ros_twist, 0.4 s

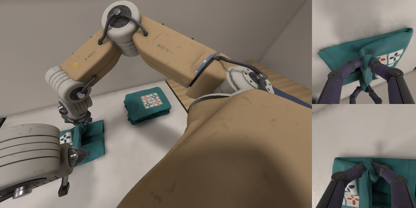R 523 -54 63, 54 17 -83, -50 -73 -47, 1, tips 0 1 145, 0 19 145. L 387 25 58, 50 1 -87, 53 79 31, 1, tips 0 10 146, 0 -7 145. Base. Head -54 49. Camera 74 -64 496, 38 -53 -76, -81 -58 0

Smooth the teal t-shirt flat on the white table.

right_twist: {linear: {x: -0.010, y: -0.017, z: -0.015}, angular: {x: -0.02, y: 0.00, z: 0.00}}
right_gripper: {position: 0.000}
right_thumb: {thumb_x: 0.000, thumb_y: 0.000, thumb_z: 0.000}
right_index: {index_x: 0.000, index_y: 0.000, index_z: 0.000}
left_twist: {linear: {x: -0.012, y: -0.016, z: -0.017}, angular: {x: 0.02, y: -0.02, z: -0.02}}
left_gripper: {position: 0.000}
left_thumb: {thumb_x: 0.000, thumb_y: 0.000, thumb_z: 0.000}
left_index: {index_x: 0.000, index_y: 0.000, index_z: 0.000}
cmd_vel: {linear: {x: 0.000, y: 0.000}, angular: {z: 0.000}}
head: {pan: 0.00, tilt: 0.00}
